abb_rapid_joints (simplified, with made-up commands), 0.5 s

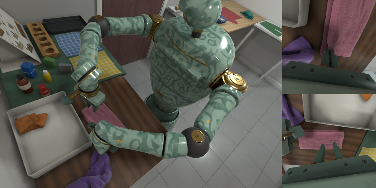R joints 107 14 -91 74 -122 114 4, 571 -59 148, -4 -2 -100, 32 -95 0, 26. L joints 98 16 -101 66 135 -103 -6, 557 98 31, -25 -2 -97, -97 -4 25, 5. Torso joints 229. Base. Camera 714 263 716, -51 -37 -78, -76 62 21
T_ROB_R: MoveAbsJ [107.4,14.1,-91.4,74.1,-121.7,113.7,3.7], v10, fine, tool0;
T_ROB_R: g_MoveTo 26.2;
T_ROB_L: MoveAbsJ [98.4,16.0,-100.9,66.1,134.9,-103.4,-6.3], v10, fine, tool0;
T_ROB_L: g_MoveTo 5.3;
Set_torso [229.3];
Set_base [0.0,0.0,0.0];

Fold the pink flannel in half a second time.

T_ROB_L: MoveAbsJ [99.9,15.0,-100.5,63.7,137.0,-105.7,-6.1], v40, fine, tool0;
T_ROB_L: g_MoveTo 26.3;
Set_base [0.0,-0.1,0.0];
